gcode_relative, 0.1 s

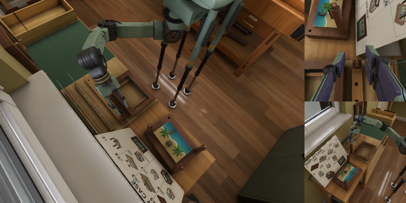R 735 211 203, -1 61 -79, 100 2 0, 36. Base. Camera 833 483 894, -30 -27 -91, -77 64 7

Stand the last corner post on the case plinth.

G91 G1 X1.1 Y-1.6 Z-3.0 A-0.1 B0.2 C0.2 S36.2
